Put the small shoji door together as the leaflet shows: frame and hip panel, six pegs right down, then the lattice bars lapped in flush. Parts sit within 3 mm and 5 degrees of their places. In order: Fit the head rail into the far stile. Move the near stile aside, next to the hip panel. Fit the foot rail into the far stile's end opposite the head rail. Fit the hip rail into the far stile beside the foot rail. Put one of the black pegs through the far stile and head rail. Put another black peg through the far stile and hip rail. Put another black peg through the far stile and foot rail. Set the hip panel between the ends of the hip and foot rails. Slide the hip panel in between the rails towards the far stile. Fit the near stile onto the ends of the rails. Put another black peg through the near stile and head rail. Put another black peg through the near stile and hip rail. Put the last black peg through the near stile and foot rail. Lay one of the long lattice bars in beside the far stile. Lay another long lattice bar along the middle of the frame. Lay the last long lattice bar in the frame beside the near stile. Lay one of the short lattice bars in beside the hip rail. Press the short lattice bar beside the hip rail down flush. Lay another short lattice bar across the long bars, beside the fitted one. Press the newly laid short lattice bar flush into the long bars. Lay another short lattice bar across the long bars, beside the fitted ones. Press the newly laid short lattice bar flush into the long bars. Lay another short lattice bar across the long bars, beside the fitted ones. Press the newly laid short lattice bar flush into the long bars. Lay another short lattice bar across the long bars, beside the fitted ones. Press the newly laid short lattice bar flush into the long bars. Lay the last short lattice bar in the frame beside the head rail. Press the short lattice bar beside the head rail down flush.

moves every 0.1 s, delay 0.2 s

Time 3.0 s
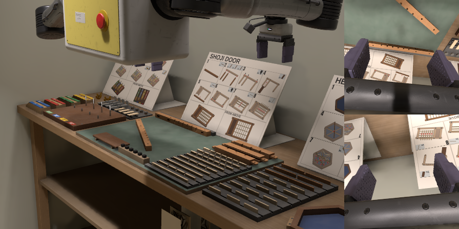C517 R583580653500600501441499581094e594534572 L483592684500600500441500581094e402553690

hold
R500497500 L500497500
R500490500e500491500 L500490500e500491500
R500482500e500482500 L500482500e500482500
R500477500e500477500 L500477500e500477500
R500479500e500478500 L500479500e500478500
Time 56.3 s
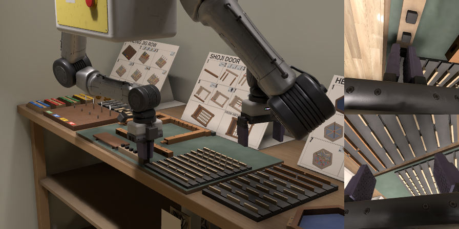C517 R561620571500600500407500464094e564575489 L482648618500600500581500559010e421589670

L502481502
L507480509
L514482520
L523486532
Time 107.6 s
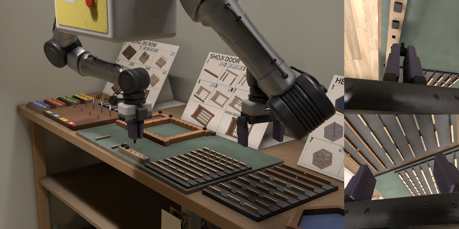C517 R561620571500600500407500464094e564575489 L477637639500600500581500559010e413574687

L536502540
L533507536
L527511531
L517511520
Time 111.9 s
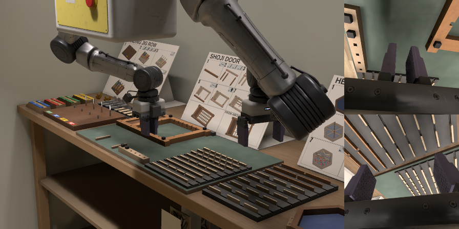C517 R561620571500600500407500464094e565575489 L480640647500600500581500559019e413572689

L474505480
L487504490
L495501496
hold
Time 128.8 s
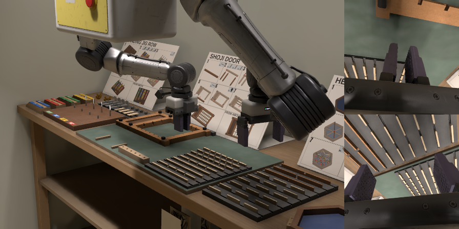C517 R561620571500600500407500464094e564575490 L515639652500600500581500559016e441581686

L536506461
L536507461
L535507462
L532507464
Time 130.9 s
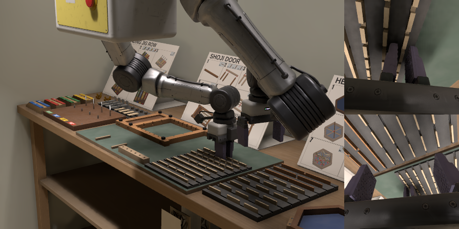C517 R561620571500600500407500464094e564575489 L542650624500600500581500559015e471591661

hold
hold
L500499500
L500495500
L500490501
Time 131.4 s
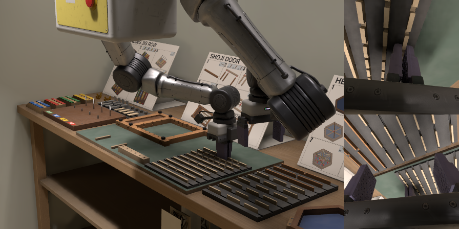C517 R561620571500600500407500464094e564575489 L542650624500600500581500559005e471591661

L499483502
L498479505
L493479517499500502500
L487484530499500503500
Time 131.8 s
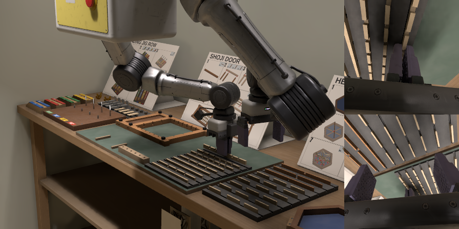C517 R561620571500600500407500464094e564575489 L542645624500600500581500559005e471590664

L481487543498500504500
L477490548498500504500
L477492550497500504500
L477495550497499504500
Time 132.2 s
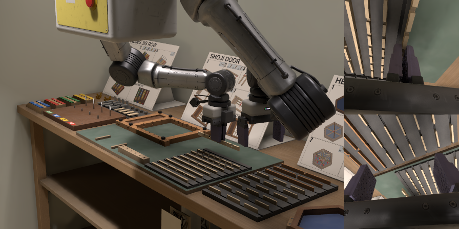C517 R561620571500600500407500464094e564575489 L536638638496600498581505559005e463586675

L477498550498499504500
L477500550498500505500
L477500550498500505500
L477500550498500504500
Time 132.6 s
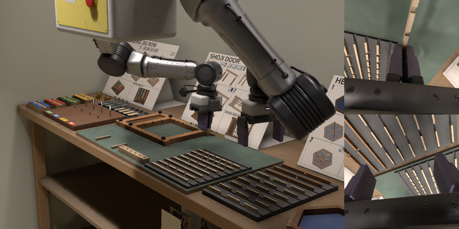C517 R561620571500600500407500464094e564575489 L526637658491599494580511559005e452580686

L477502550498500504500
L478504549498500504500
L479507547498500504500
L479509546498500504500
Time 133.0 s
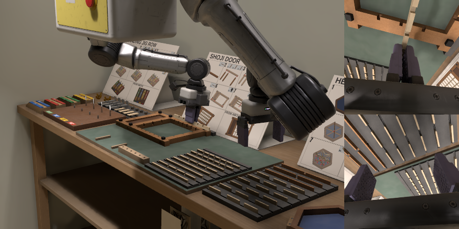C517 R561620571500600500407500464094e564575489 L517637679484598491579518558005e444573693

L480511542498500504500
L483511538498500503500
L489510525
L494508513500499501500
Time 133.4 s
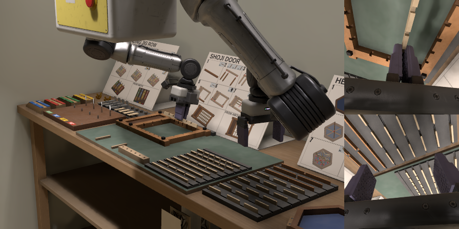C517 R561620571500600500407500464094e564575489 L508641698479597487578525558005e441570697

hold
L499502500
L500500500
hold
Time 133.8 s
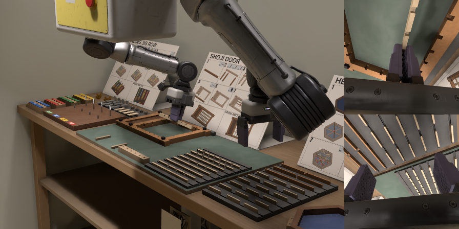C517 R561620571500600500407500464094e564575489 L506644703478597487577526558005e441570697

L500500500
L500503500500501500500
L500507500
L500507500501500500500
L500505500
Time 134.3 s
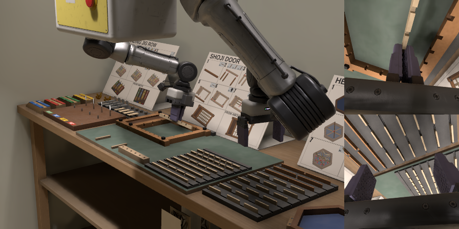C517 R561620571500600500407500464094e564575489 L506645703477597487578526557005e442570696

L501502501
L501502501500499500500
L502501501
L502501500500498500500
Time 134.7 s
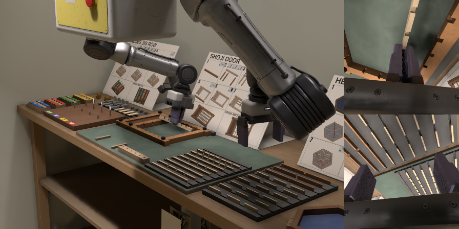C517 R561620571500600500407500464094e564575490 L506646703478597487578526558005e442571696

L503500498
L503500497500499499500
L503501498499499498500
L502502500498500498500
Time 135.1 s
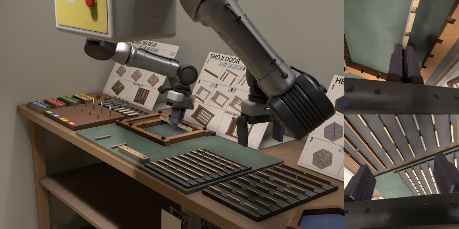C517 R561620571500600500407500464094e564575490 L507647703478597487577526559005e442571696

L502502501
L502501502500502498500
L501502502505501493500
L500502501509500488500e479496504
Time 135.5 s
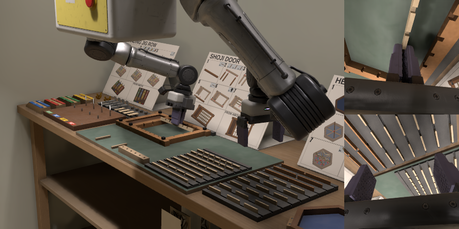C517 R561620571500600500407500464094e565575490 L507647702479597485578526557005e442571695

L500502501511500485500
L500502501510500486500
L500502501506500491500
L500503501
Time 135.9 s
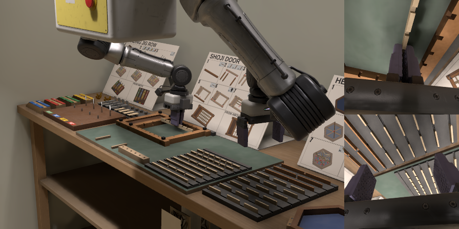C517 R561621571500600500407500464094e565575490 L507648702495600497581506559005e433570696

L500504501
L500505501
hold
L501502500
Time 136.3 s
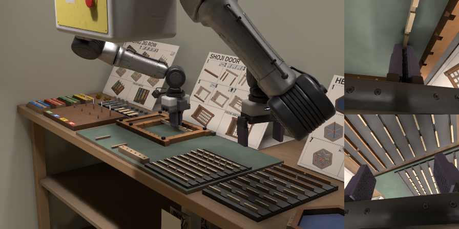C517 R561620571500600500407500464094e565575489 L507649703501600500581500559005e432570696

hold
hold
L501500500
hold
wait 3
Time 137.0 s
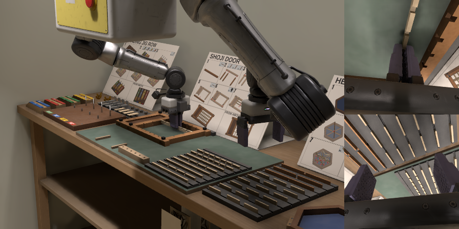C517 R561620571500600500407500464094e565575490 L507650703501600500581500559005e432570696

hold
hold
hold
L501500500500500500510
L501500500500500500508
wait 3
L499497500
L499493500
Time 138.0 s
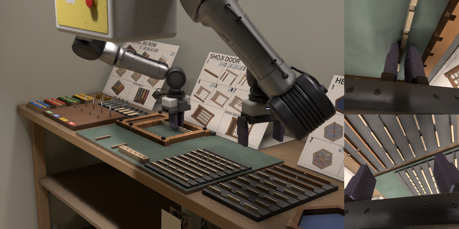C517 R561620571500600500407500464094e565575489 L507650703501600500581499559013e432570696

L501487497
L503481492500500500504
L508481479
L513484463
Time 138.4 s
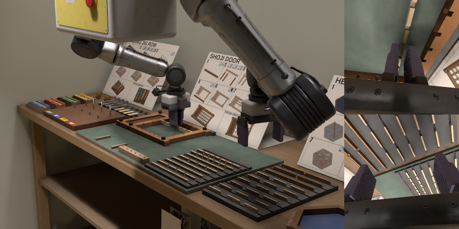C517 R561620571500600500407500464094e565575490 L507645701501600500581499559013e431569697

L518489450
L519491446
L519493446
L519496446
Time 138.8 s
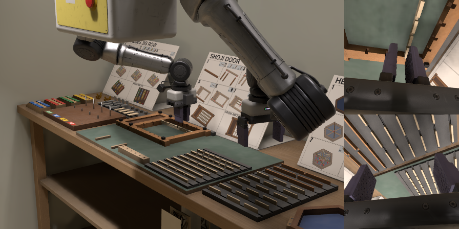C517 R561620571500600500407500464094e565575490 L514639683501600500581499559017e435573694

L520499445
L520500445
L520500445
L519501446
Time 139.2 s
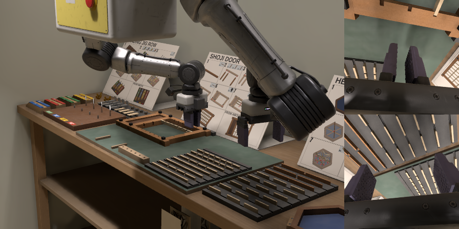C517 R561620571500600500407500464094e565575490 L522638660501600500581499559017e445581686

L518504447
L518507448
L518509449
L518509451
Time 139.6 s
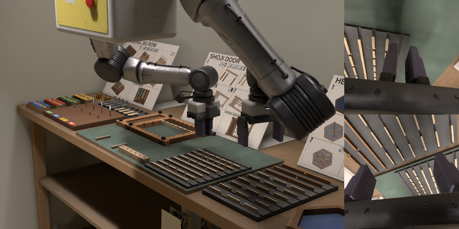C517 R561620571500600500407500464094e565575490 L530640638500600500581500559017e457588674

L515508459
L511506470
L505504483
hold
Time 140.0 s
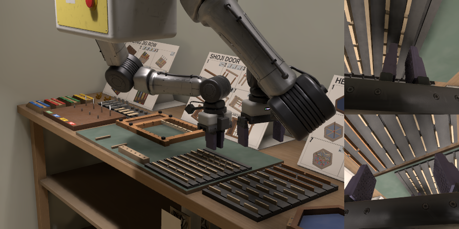C517 R561620571500600500407500464094e565575490 L536643621500600500581500559017e466592663

hold
L500500501
hold
L501505501
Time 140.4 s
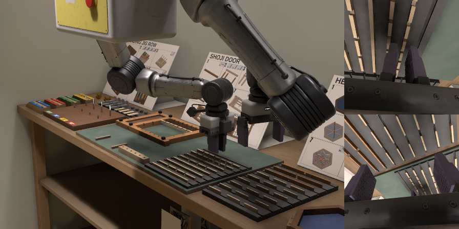C517 R561620571500600500407500464094e565575490 L537643619501600500581499559017e466593661

L502512502
L502516502
L502515500
L501511500
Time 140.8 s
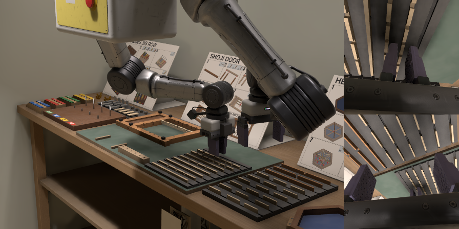C517 R561620571500600500407500464094e565575490 L537648620500600500581500559017e467593661

L500505500
hold
L500500500500500500483
L500500500
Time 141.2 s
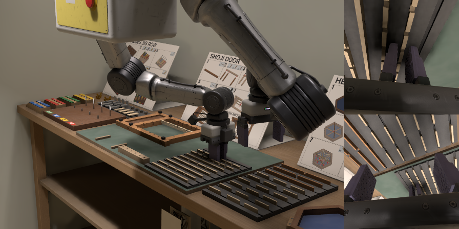C517 R561620571500600500407500464094e565575490 L537650620501600500581500559017e467593660

hold
hold
hold
hold
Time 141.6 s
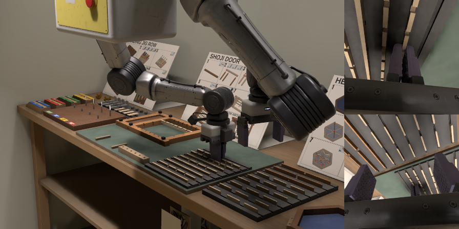C517 R561620571500600500407500464094e565575490 L537650620500600500581500559005e467593660

hold
L500497500
L500492500
L500486501
L499480502500500501500
L494478511
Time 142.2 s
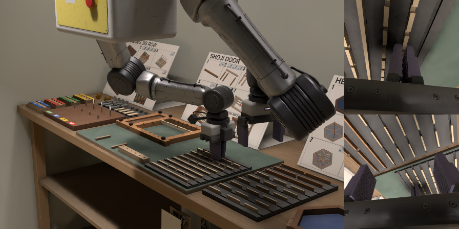C517 R561620571500600500407500464094e565575490 L537648620501600500581500559005e467593661

L488481524499500502500
L481486538498500504500
L477489545497500504500
L476492548497500504500
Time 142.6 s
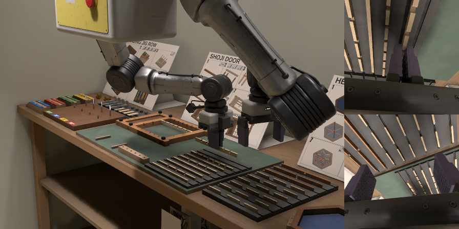C517 R561620571500600500407500464094e565575489 L534640626499600499581502559005e462590668

L475494549498500504500
L475497549498500505500
L475499549498500505500
L475500549498500505500
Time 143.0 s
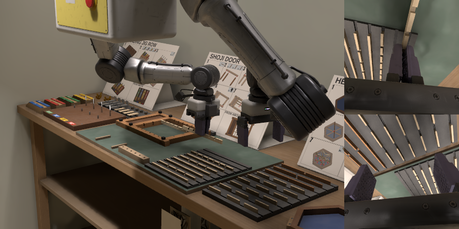C517 R561620571500600500407500464094e565575489 L524637646493600496581508558005e450584681

L475500549498500504500
L475502548497499504500
L475503548497499504500
L476506547498500504500
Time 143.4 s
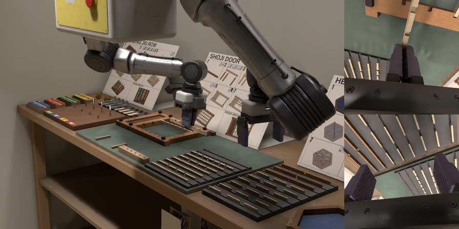C517 R561620571500600500407500464094e565575489 L513637667487599492580515558005e440577690

L477508545498500504500
L478510542498500504500
L480511540499500503500
L485511530499500502500
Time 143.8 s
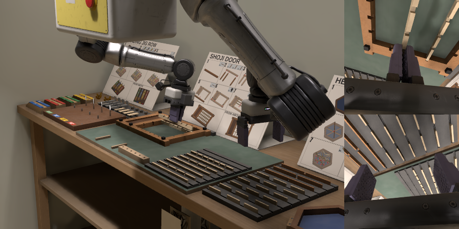C517 R561620571500600500407500464094e565575489 L503639686481597488578523558005e433571696

L491509517
L497506506500500501500
hold
hold
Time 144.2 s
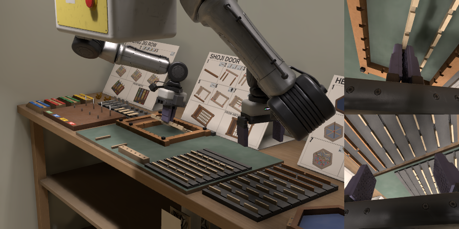C517 R561620571500600500407500464094e565575490 L498643697478597487578526558005e432570697

hold
L500504501
L501507501501500499500
L501507500
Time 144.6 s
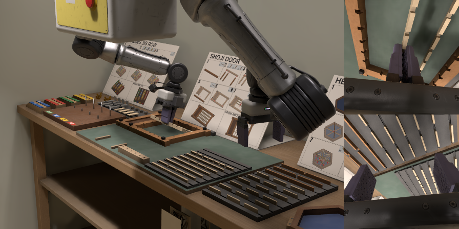C517 R561620571500600500407500464094e565575490 L498644697478597487578526558005e432570696

L500504500501500500500
L500502500
L501501501500499500500
L501501501500498500500
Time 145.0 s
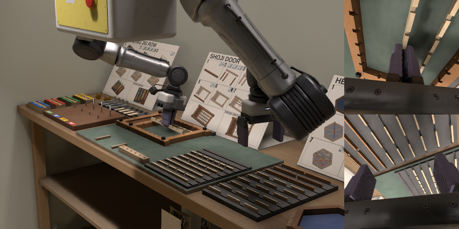C517 R561620571500600500407500464094e565575490 L498646697478597488578525558005e433571696

L502501500
L503501499500499500500
L504501498
L503501498499499499500
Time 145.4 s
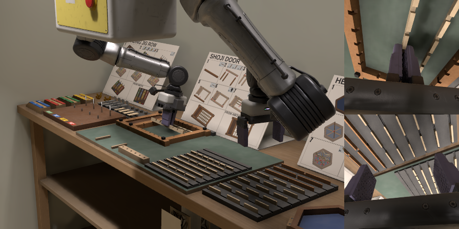C517 R561620571500600500407500464094e565575490 L498647697478597487577525558005e433571696

L502502499498499498500
L502502501499500498500
L502501502500502498500
L502501501505501493500
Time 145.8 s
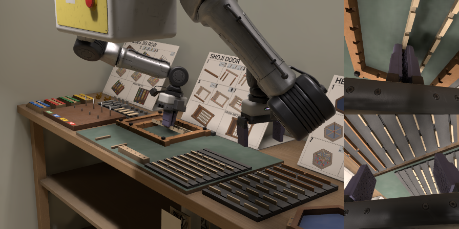C517 R561620571500600500407500464094e565575490 L499647696479597485578525558005e433571695

L501502501509500487500
L500502501511500485500
L500502501510500486500
L501502501506500491500
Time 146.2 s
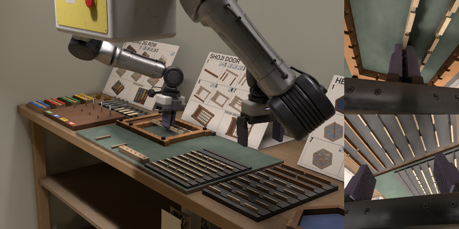C517 R561621571500600500407500464094e565575490 L499648696493600495581508559005e427570695

L501504501
L501505501
L500505501
hold
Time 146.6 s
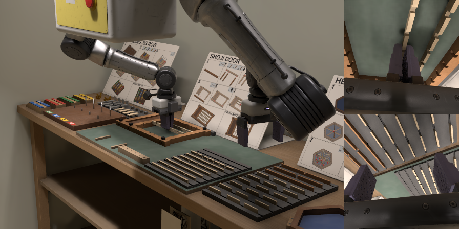C517 R561620571500600500407500464094e565575489 L499649697501600500581499559005e424570694

hold
hold
L500500500
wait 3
L500500500500500500510
L500500500500500500508
hold
hold
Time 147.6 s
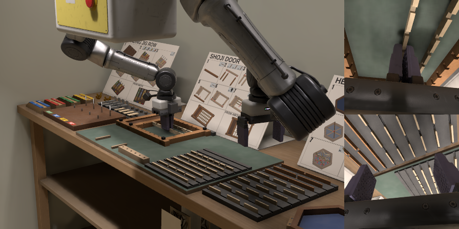C517 R561620571500600500407500464094e565575490 L499650697501600500581499559005e423570694

hold
hold
hold
L500497500
L501492500
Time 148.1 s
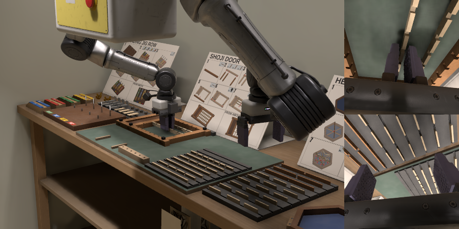C517 R561620571500600500407500464094e565575490 L499650697501600500581499559013e423570694

L502485497
L504480491500500500504
L509481476
L515485461
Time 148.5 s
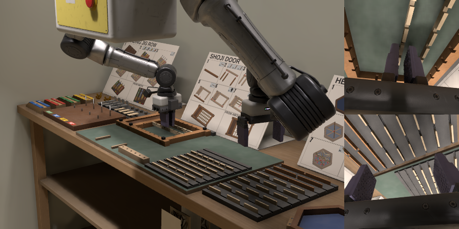C517 R561620571500600500407500464094e565575490 L499644695501600501581499559013e423569696

L520490450
L521491448
L522493448
L521497447500500501500
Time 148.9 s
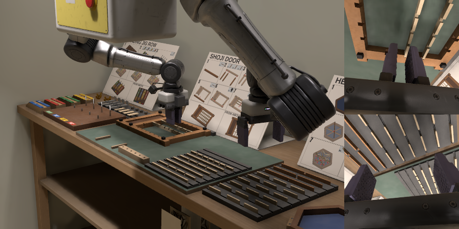C517 R561620571500600500407500464094e565575490 L507639677501600501581499559017e428574692

L521500446
L521500446
L522500447
L521501447
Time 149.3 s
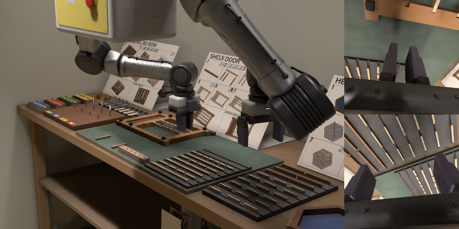C517 R561620571500600500407500464094e565575490 L516638654500600501581499559017e440583683

L521504448499500500500
L520507450
L519509451
L518510453
